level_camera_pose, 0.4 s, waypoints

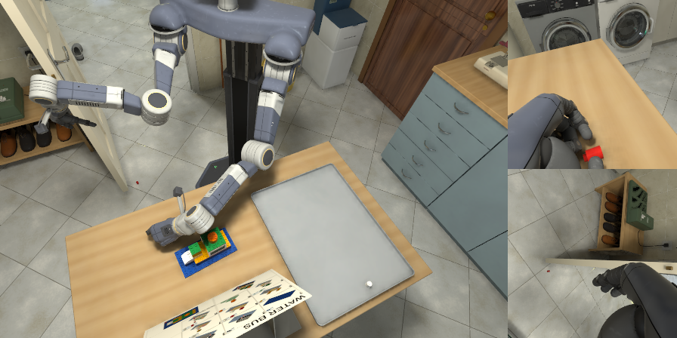R -592 786 731, 40 86 30, -91 33 25, 96, tips 15 -12 123, 21 106 124, 4 106 125, -13 107 122, -28 104 102. L -283 970 424, -21 88 43, 89 0 45, 11, tips 17 -28 106, 17 -65 108, 6 -43 75, -10 -40 66, -21 -39 59. Base. Camera 1845, 3 82 58, 100 -4 0
R352697433540586530409533525096t500500500i500500500m500500500r500500500l500500500 L429742356479588543589500545011t500500500i500500500m500500500r500500500l500500500 B500500500

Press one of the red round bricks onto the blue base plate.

L429743356479588543589500545011l501500499
